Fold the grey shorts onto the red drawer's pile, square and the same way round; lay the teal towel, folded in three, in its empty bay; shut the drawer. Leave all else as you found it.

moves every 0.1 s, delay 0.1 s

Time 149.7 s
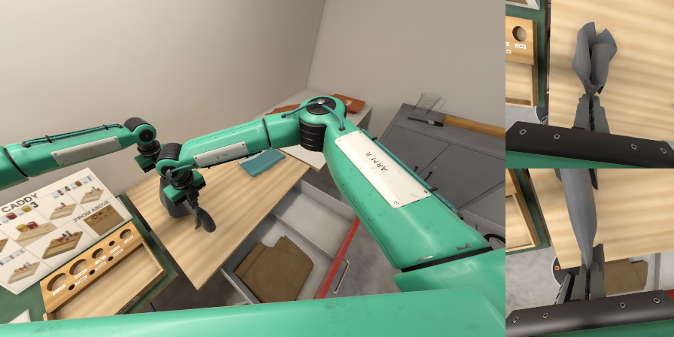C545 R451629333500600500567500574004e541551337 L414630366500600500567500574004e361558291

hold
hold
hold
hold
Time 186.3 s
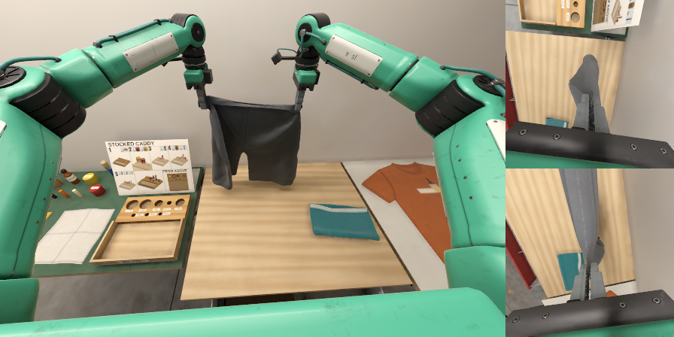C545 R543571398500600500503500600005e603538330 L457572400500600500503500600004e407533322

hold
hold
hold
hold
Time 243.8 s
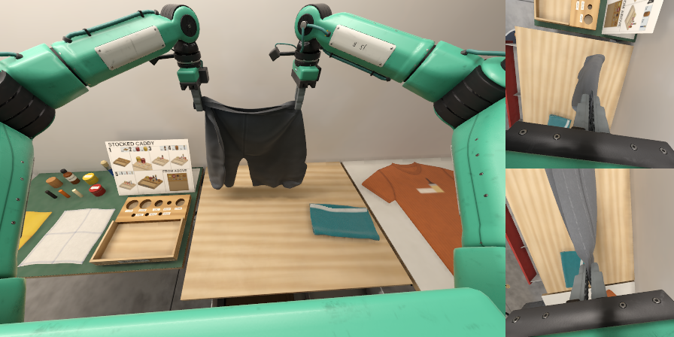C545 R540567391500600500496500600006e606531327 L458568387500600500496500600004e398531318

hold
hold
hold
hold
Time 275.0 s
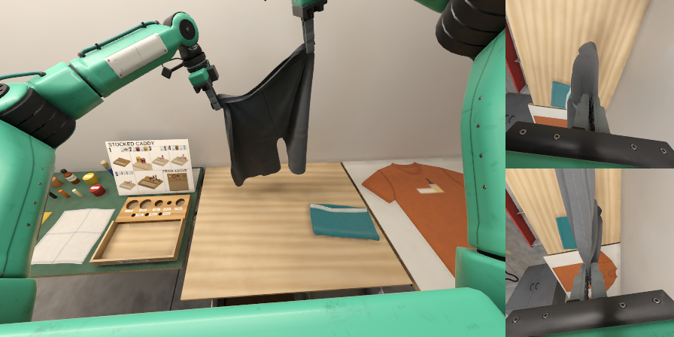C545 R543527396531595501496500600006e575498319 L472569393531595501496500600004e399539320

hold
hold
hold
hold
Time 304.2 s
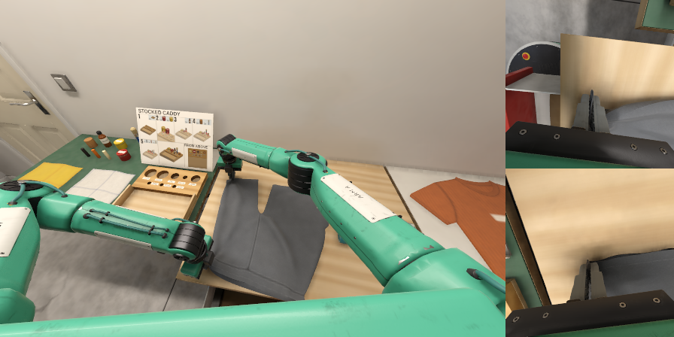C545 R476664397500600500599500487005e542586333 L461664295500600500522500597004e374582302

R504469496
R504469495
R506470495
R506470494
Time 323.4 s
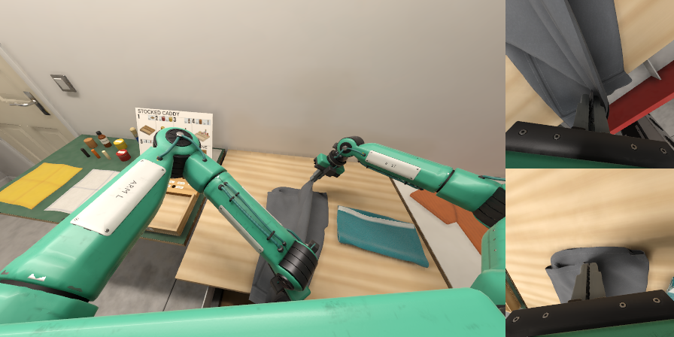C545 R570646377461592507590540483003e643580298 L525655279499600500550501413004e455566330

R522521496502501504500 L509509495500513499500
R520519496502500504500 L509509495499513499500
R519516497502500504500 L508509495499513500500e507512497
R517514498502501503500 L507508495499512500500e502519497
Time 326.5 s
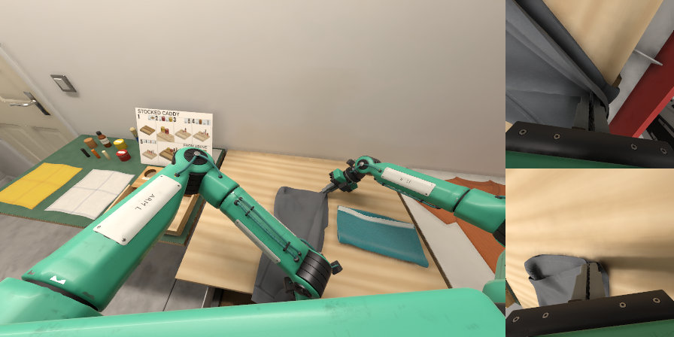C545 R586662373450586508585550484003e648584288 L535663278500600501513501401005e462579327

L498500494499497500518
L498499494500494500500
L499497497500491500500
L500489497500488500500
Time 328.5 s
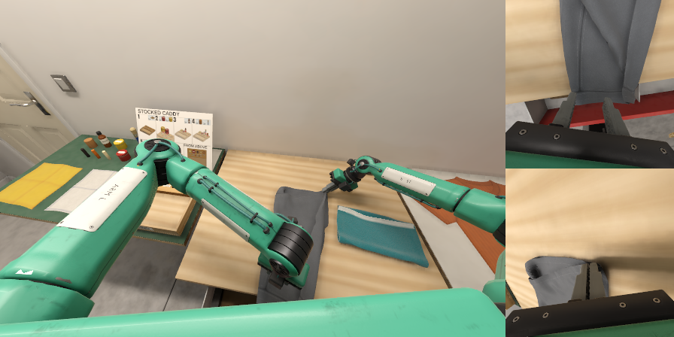C545 R587662374451586509585550484003e649584288 L519639283500600500589500455043e441574331

L482495512500484500500
L482495513500483500500
L481496514501483500500
L480496515501483500500
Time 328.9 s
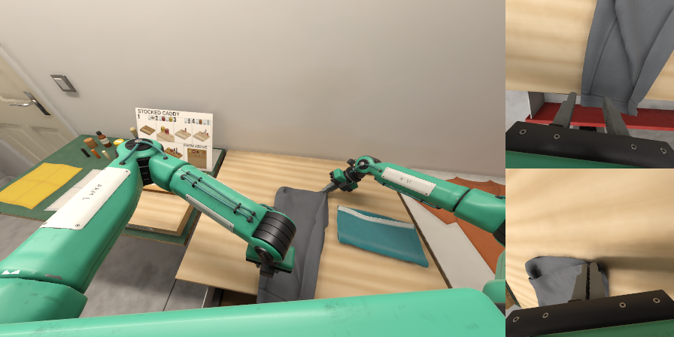C545 R587662374451586509585550484003e649584288 L512637288500600500598500478043e430574330

L480496516500484500500
L480497517500484500500
L479497518500483500500
L479497519500483500500
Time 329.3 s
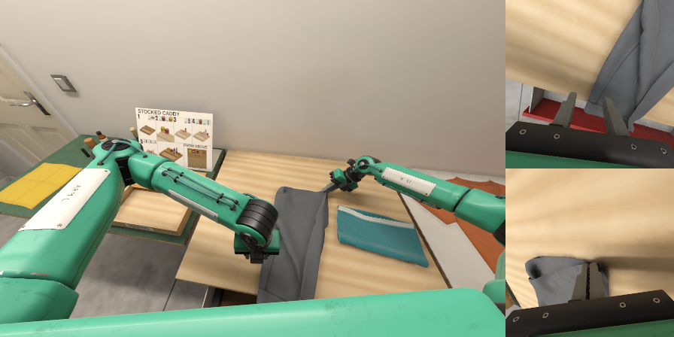C545 R587662374451586509585550484003e649584288 L504636295500600500600500502043e418573329

L478498519500483500500
L478499520500483500500
L479499520500485500500
L486499513500490500500
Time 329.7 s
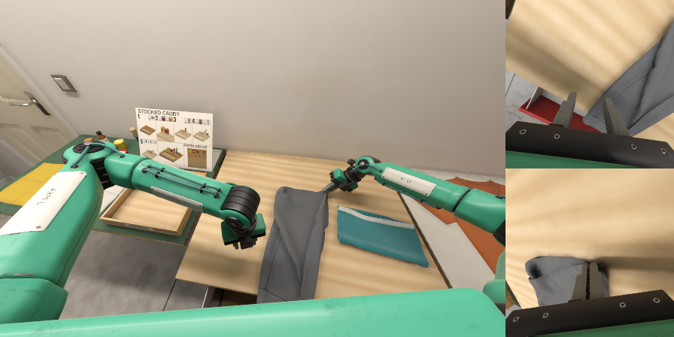C545 R587662374451586509585550484003e649584287 L495635304500600500596500527043e405572325

hold
hold
hold
hold
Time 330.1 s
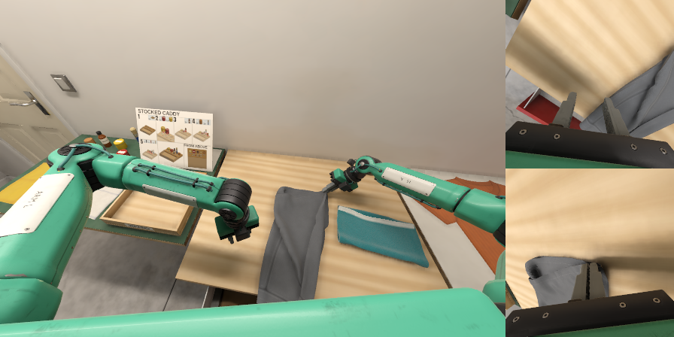C545 R587662374451587509585550484003e649584287 L492635307500600500593500536043e401572323

L512500490500506500500
L525501481500512500500
L532502477501515500500
L531503477501515500500
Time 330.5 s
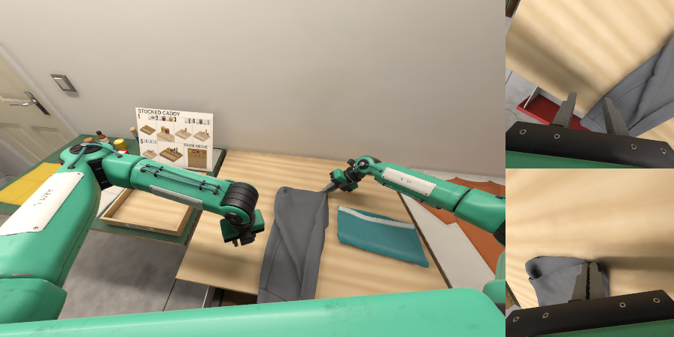C545 R587662374451587509585550484003e649584287 L497636304500600500596500528043e408573326

L530503477500514500500
L529504478500514500500
L530505478500514500500
L530506478500514500500
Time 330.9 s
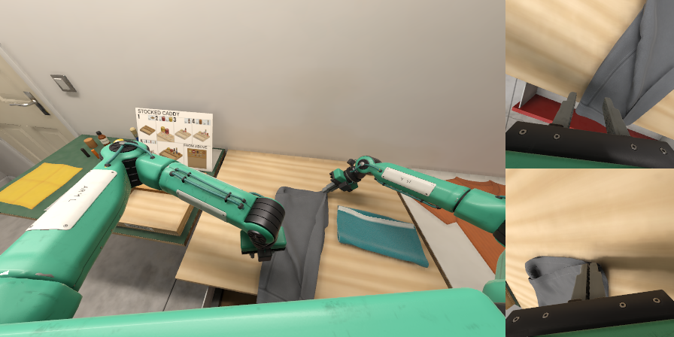C545 R587662374451587509585550484003e649584287 L510637295500600500600500507043e425575330

L530506479500512500500
L530506479500510499500
L530508479500509499500
L529509478500509500500
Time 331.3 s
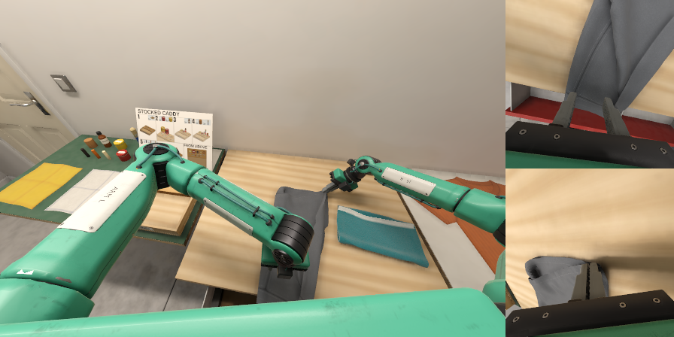C545 R587662374451587509585550484003e649584288 L523640286500600500599500489043e442577330

L529510479500508500500
L527510481500507499500
L517507487500505499500
L506502495
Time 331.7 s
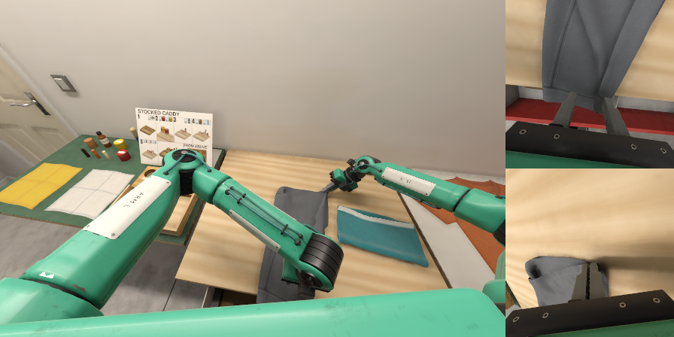C545 R587662374451586509585550484003e648584288 L535645278500600500597501477043e458581328

hold
hold
hold
hold
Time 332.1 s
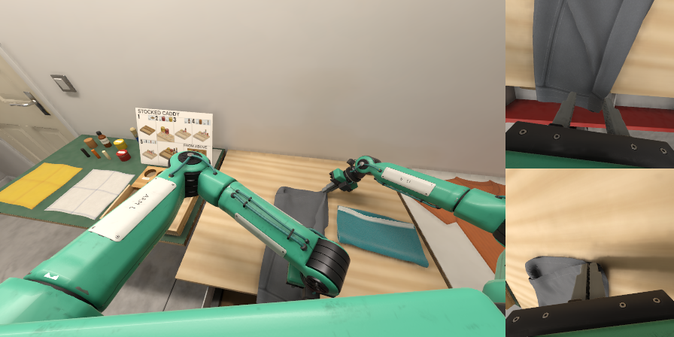C545 R587662374451587509585550484003e649584288 L537645277500600500597500476043e460581327

L502510498501502503500
L505522497501503505497
L507528496502504506500
L508527496502504506500
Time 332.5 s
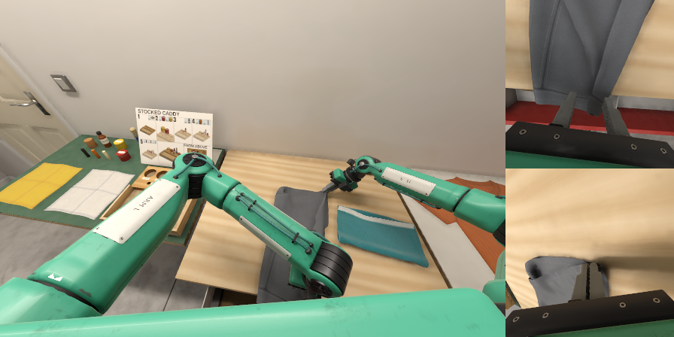C545 R587662374451587509585550484003e649584288 L538650277496600501596504473039e464583326

L507526496502504506500e517520489
L506525497502503505500e512529486
L503520498501502503500e505527488
L501513498e499520492
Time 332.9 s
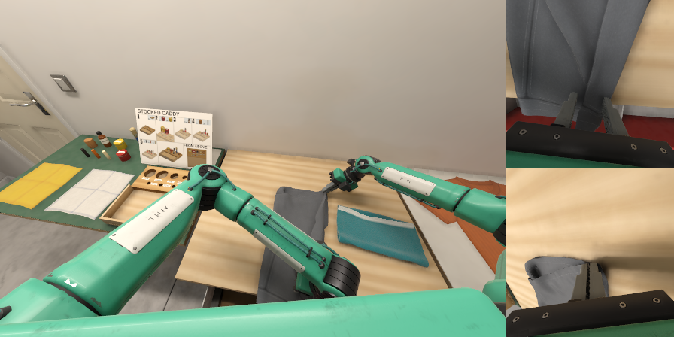C545 R587661374451586509585550484003e648584288 L541661275488599504594513468040e471591321

L499508499e496516495
L499504499e496512496
L499501499501500500497e498507498
L500499499501500500493
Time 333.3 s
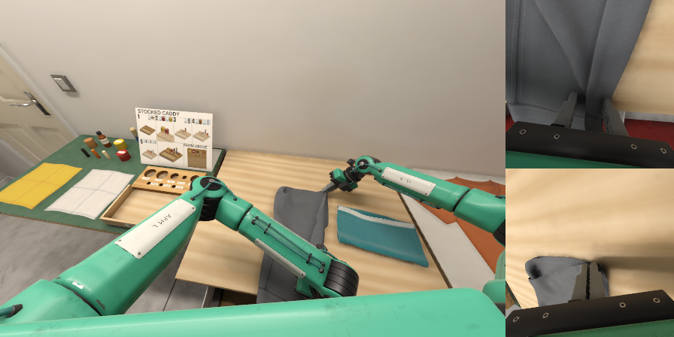C545 R587662374451587509585550484003e648584288 L542666275487599504594514467040e470598319

L501500499
L502500499500500500493
L502500498
L502500498500500500494
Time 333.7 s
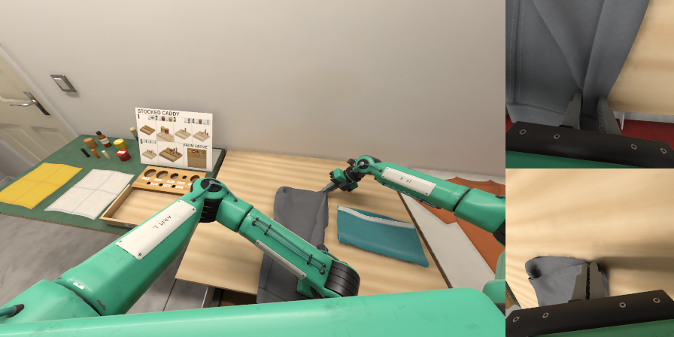C545 R587661374451586509585550484003e648584288 L543666275487599505593514467026e470598318

L503500498
L503500498500500500494
L503500497
L503500497500500499495
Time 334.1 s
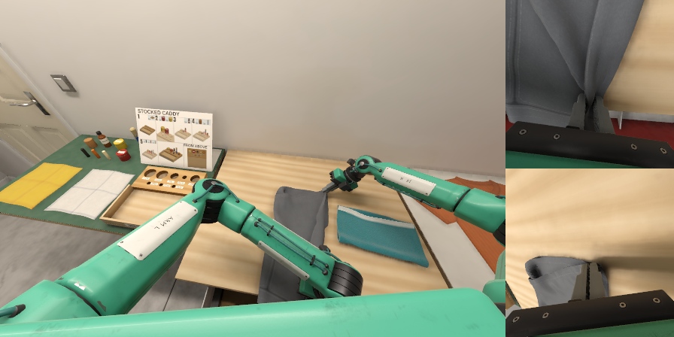C545 R587661374451587509585550484003e648584288 L544666275486599505593514467014e472599318

L503500497
L503500498500500500497
L502500498
hold
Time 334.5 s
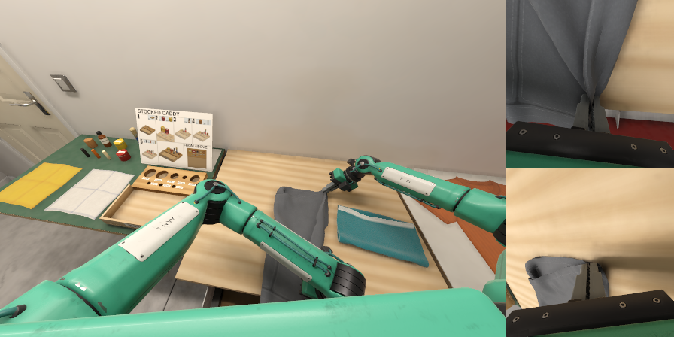C545 R587661374451587509585550484003e649584288 L546666274487599505594514467005e473599317

hold
L500501499500500500497
hold
hold
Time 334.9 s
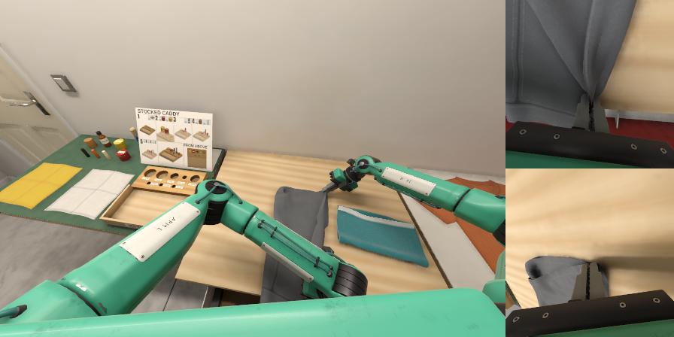C545 R587661374451587509585550484003e648584288 L546666274486599505593514468004e474599317

L499500499500500499504
hold
hold
hold
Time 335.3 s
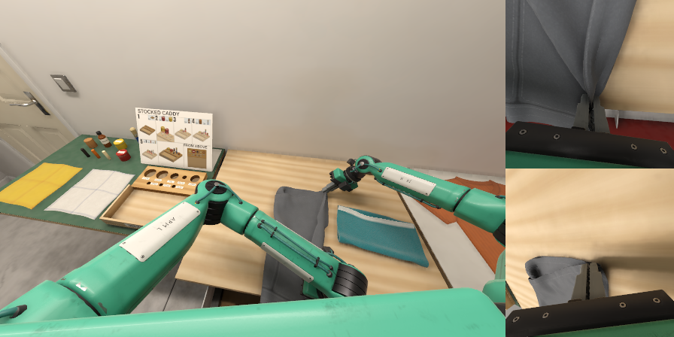C545 R587661374451586509585550484003e648584288 L546666274487599505594514468005e474599317

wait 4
L497493500499499498500
L496485501498498496500
L494482501498497494500
L494481501499496495500
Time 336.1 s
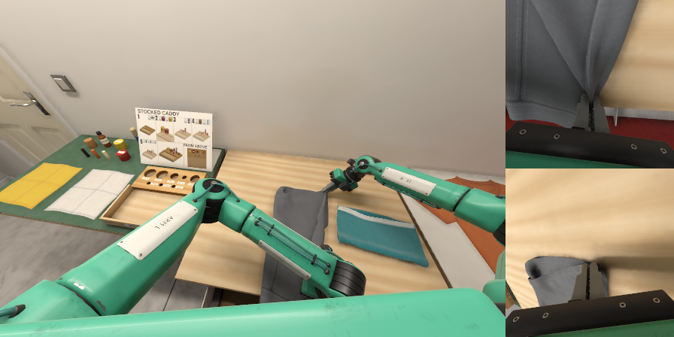C545 R587661374451586509585550484003e648584288 L545663274490599504594511469004e471598318

L493481502499496496500
L493481502499496496500
L491483501499496496500
L491484501499497496500
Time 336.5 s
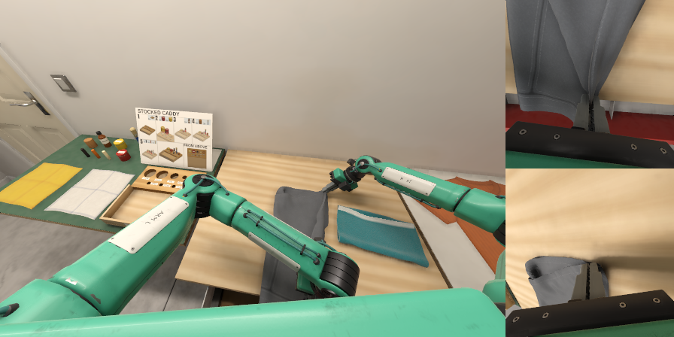C545 R587661374451586509585550484003e648584288 L543655275496600501596504474004e465596321

L493489500499498498500
hold
hold
hold
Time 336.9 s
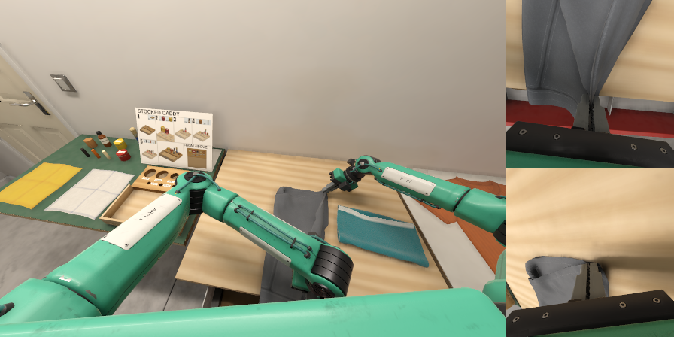C545 R587661374451587509585550484003e649584288 L541651276500600500597500477004e461595322

hold
hold
L498500499
hold
hold
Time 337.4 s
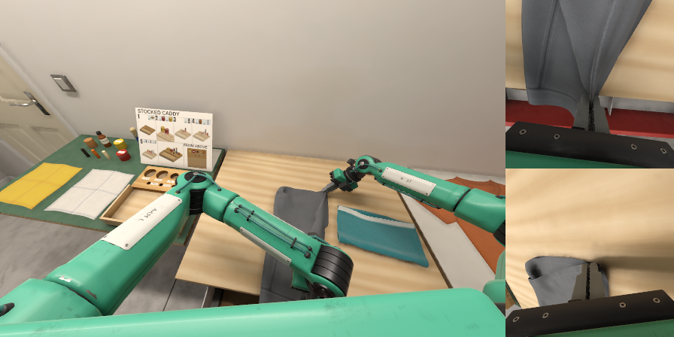C545 R587661374451586509585550484003e648584288 L541651276500600500597500477004e461595322

L499499498
hold
hold
L499499499
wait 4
R487483501500501497500 L491491501500499499500
R475468503499501494500 L484483504
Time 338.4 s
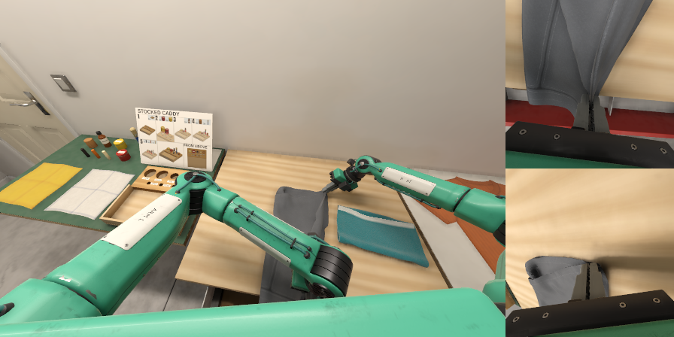C545 R586661374451587509585550483003e648584288 L540651276500600500597500477004e461595322

R468460504499500493500 L479480505500499500500
R468461504499499493500 L479481505500498500500
R469462505499500493500 L479483505
R468463505498500493500 L479484505500499500500
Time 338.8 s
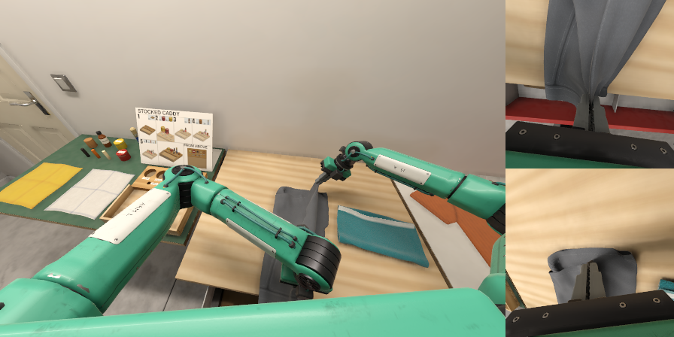C545 R574645376460591508590541483003e646580293 L532643278500600500598500479004e454592325

R466464505498500493500 L479485505500499501500
R465464505499500492500 L478485505
R465463505499500492500e476484532 L477486506500499500500
R464462505498500492500 L476487505500498500500
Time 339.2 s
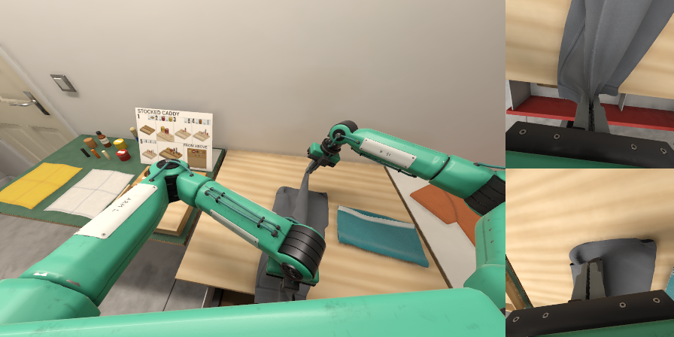C545 R560631378470595506593531482003e639576304 L523637281500600500598500480004e445588327

R463460506498499491500 L476487505
R462459506498499491500 L475488506500499500500
R461460506499500491500 L475488506500499500500
R460462506499500491500 L474489506
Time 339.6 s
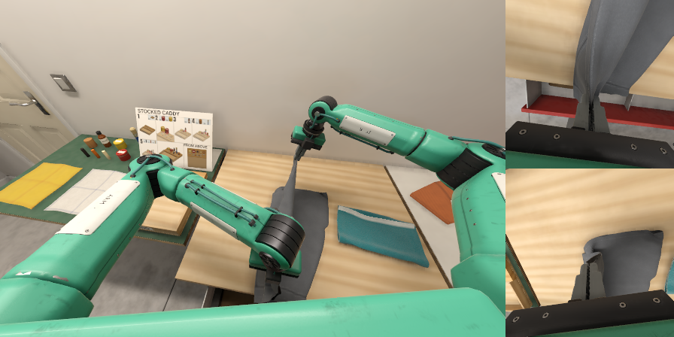C545 R545614381482598503597518481003e627568318 L514632283500600500598500482004e435585328

R460466507498499491500 L474490505501499500500
R460470507498499491500 L474491505500498500500
R461478506499499491500 L474494505
R461486506499499492500 L474496506
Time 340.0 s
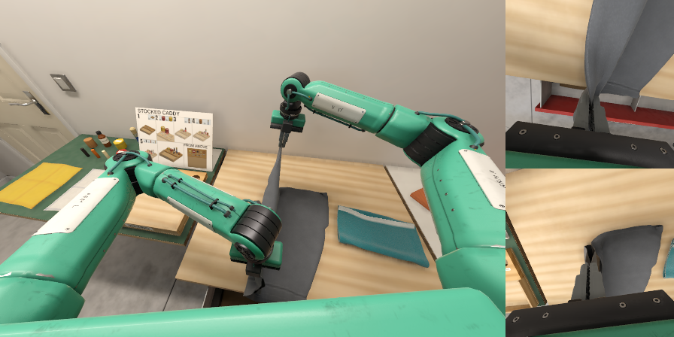C545 R528601384495600501598505482003e609559330 L503628286500600500599500484004e423581328

R460494507499499494500 L474499505
R460499507500500495500 L473501505500500499500
R459504507500500495500 L472503505500500497500
R458506507500499495500 L472505506500500495500
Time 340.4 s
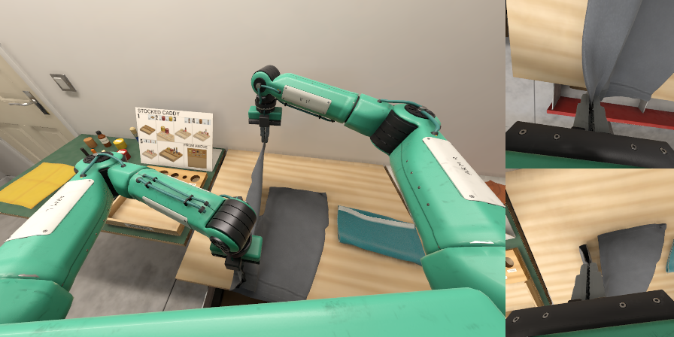C545 R512599388504600499598496483003e590555337 L492628289501600500599499484004e409580324

R459508507500499495500 L472507506499500494500
R462509507500499495500 L473508505499500494500
R467509506500499496500 L476508504499500495500
R472508505500500496500 L479508504499500495500
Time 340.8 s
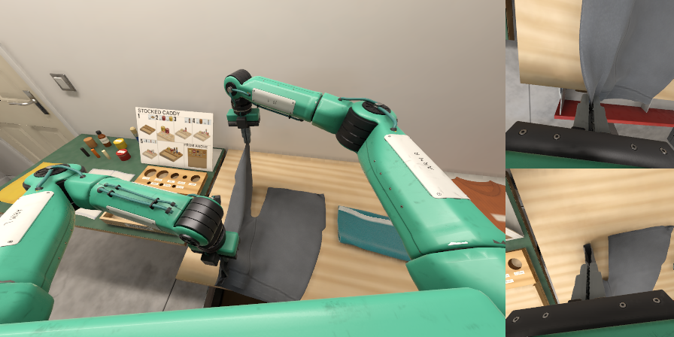C545 R496603391511599498598488484003e569554340 L481631291510599499598490484004e388581314

R478508504500500497500 L483508503499500495500
R481508503500500497500 L484508503499499495500
R484508503500500497500 L486509503500499495500
R486508502500500497500 L488510502500500495500
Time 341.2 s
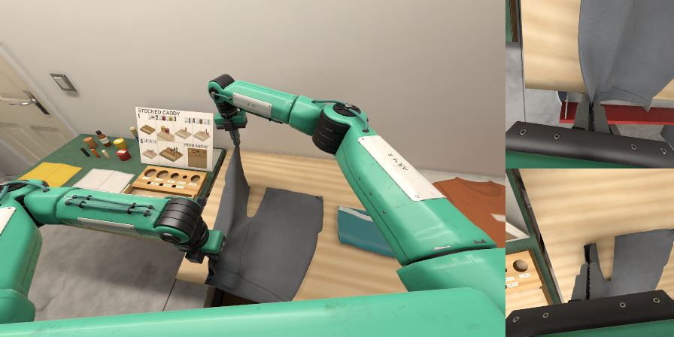C545 R486607393516599498597484484003e554555339 L473635293517598497597482485004e373582302

R489508501500500497500 L489510501499500496500
R492508501500500497500 L491509502499500496500
L495506501
R500501499
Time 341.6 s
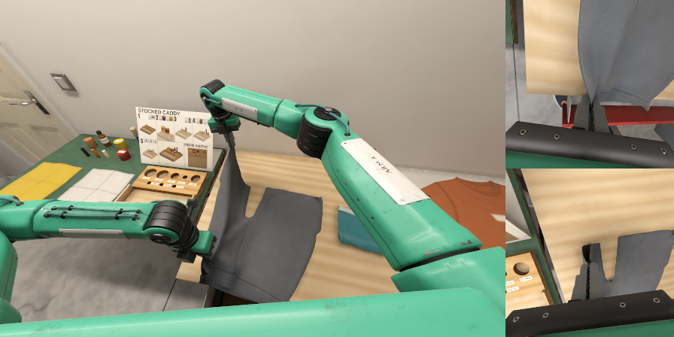C545 R481611394521598497597479484003e544557338 L469640294523597496596476485004e365583292

hold
hold
hold
hold
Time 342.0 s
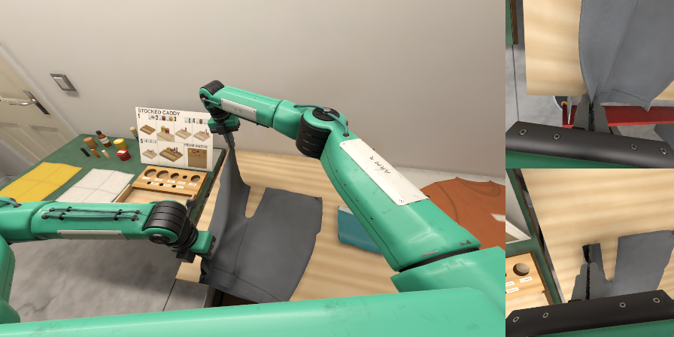C545 R481611394521598497597479484003e543557338 L469640294523597496596476485004e364583291

L502499498
L503499498
L503499499
hold
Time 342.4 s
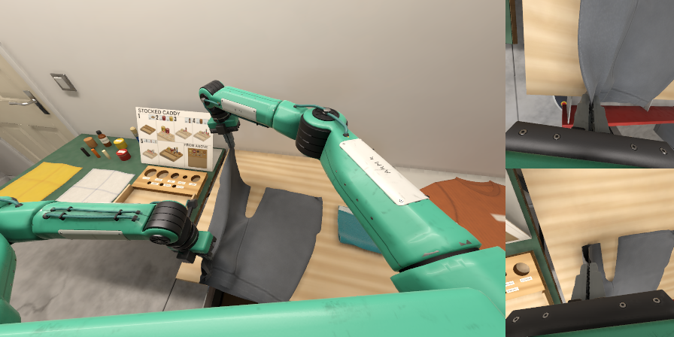C545 R481611394521598497597479484003e543557338 L469640294524597496596476485004e364583291

hold
hold
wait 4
R514490490500500503500 L509492497501501504500
R527481481501501506500 L517486494502501508500
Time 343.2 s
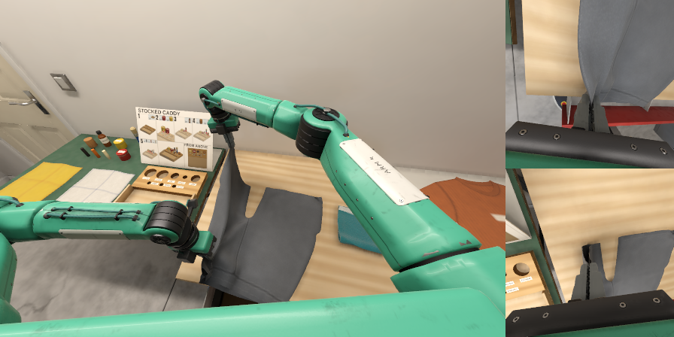C545 R481611394521598497597479484003e543557338 L469640294524597496596476485004e364583291

R536478480501501508500 L523484494502501510500
R535481481500501507500 L522486494501501509500
R530484483500501506500 L518487494501501507500
R526486485500501505500 L516488493501501506500
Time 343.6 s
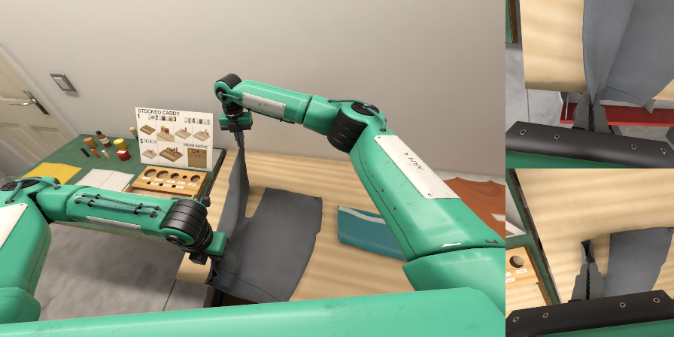C545 R492604387511599499598489483003e565555340 L476634292512599498598488482004e378582307

R525488487500501505500 L516489494501501506500
R526490489501501505500 L516490494501501506500
R526493491501501505500 L517492495501500505500
R526495491500501504500 L517495494501500503500
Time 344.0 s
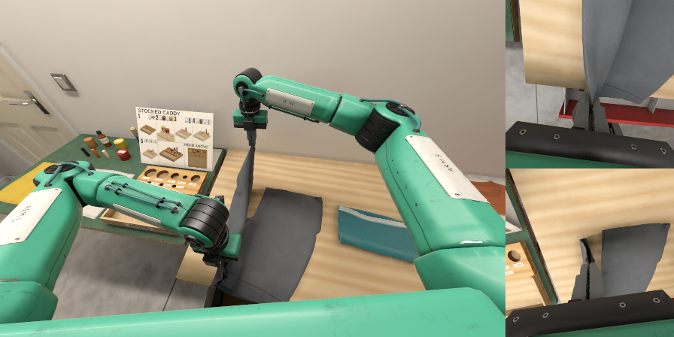C545 R504599382504600500598496482003e583554339 L483630290503600499598497481004e394580318

R526500492500501504500 L517501494500501501500
R526505493500501504500 L516506494
R526510493501501503500 L517512494500501500500
R527513493501501503500 L517515494501501500500
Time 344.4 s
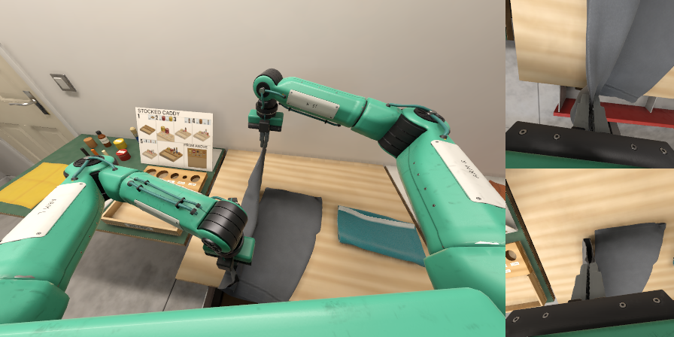C545 R514599379498600500598502480003e596557335 L490630289500600500598500480004e405581323

R527516493501502504500 L517515495501502500500
R527517494500502505500 L516514495
R526521494501501505500 L516514494
R526524494501500504500 L515514495500501499500
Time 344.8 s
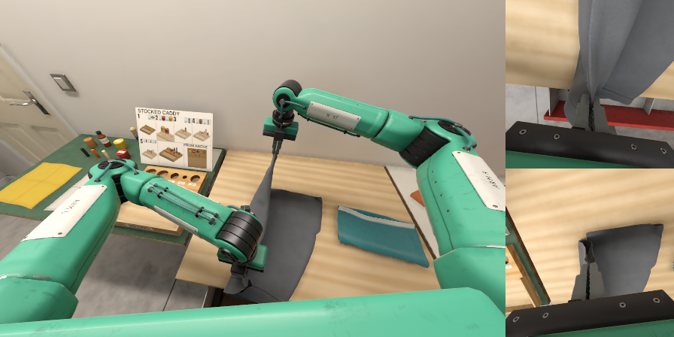C545 R526606377492600502597508478003e609562330 L497637287500600500598500478004e413586324

R526526493501501504500 L515514495500502500500
R526527493501501505500 L515514495
R527528494501501506500 L515514495500501500500
R527529494501501506500 L515514495500501499500
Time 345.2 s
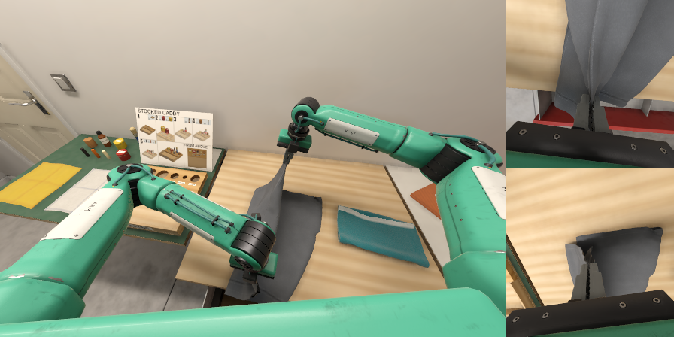C545 R537617375486599503596515478003e622568322 L504643285499600500597501476004e421591325

R526529493502501506500 L515513495500502499500
R527530493502501506500e524510476 L515513495500502500500
R529530493502501506500 L515514495500502500500e515511497
R531531493502502506500 L516514495500502500500e515512496
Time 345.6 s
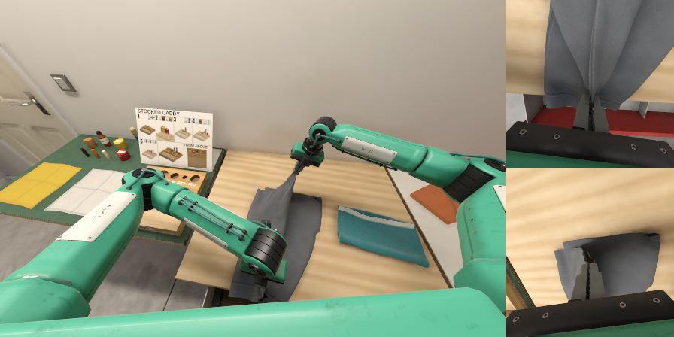C545 R548630373477597506594524477003e633574311 L510649283500600500597500474004e428595324

R533533493502503507500 L517514495500503500500
R534534492502503508500 L517514494500503500500
R534534492502502508500 L517514494501503499500
R531531493502502508500 L516513495501503499500
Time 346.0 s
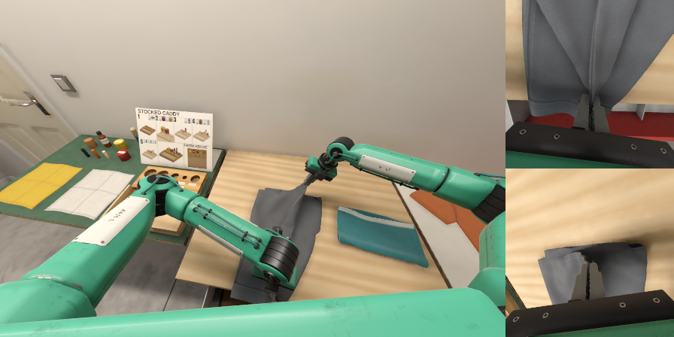C545 R562645370468594509591534474003e643579298 L518656282499600500596501470004e435600323

R527526494502502506500 L513511496
R522521495502501505500 L511508497500502500500
R516516496502500504500 L508506497
R513512497502500503500 L506504498
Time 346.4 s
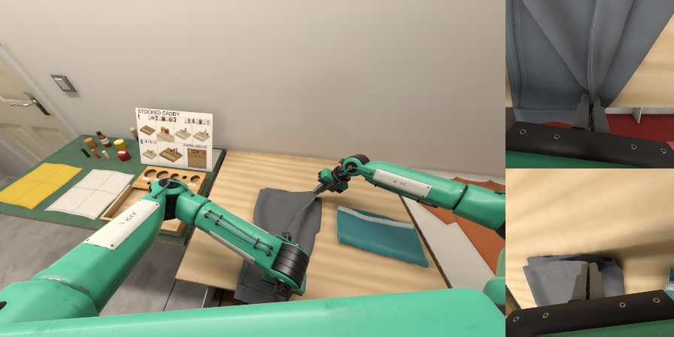C545 R574657368459590512586543473003e649581289 L523661280500600500595500467004e441603322

R509508497501500502500 L505503498
R506505498500500502500 L503502498
R503503498
R501500499 L500500499
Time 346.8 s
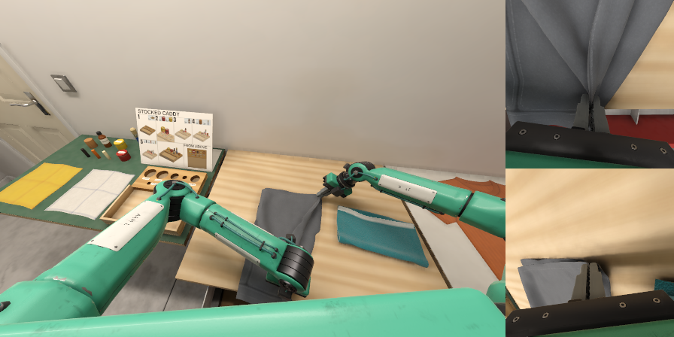C545 R579661367455588513585547474003e650582286 L526663280500600500594500467004e443603321

hold
hold
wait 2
R498499499
R497499499 L498499500
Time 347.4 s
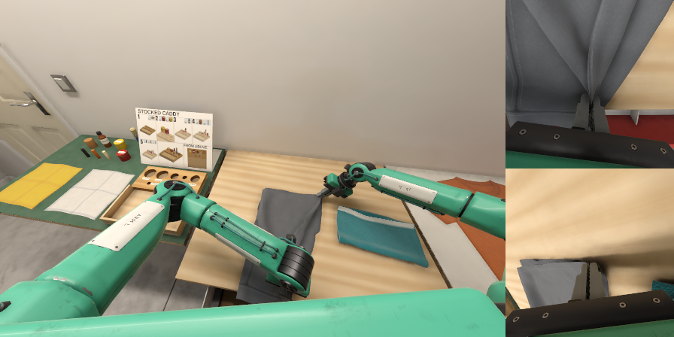C545 R579662367455588513584547474003e650582285 L526663280500600500594500467004e444604321

hold
hold
R499498499
hold
hold
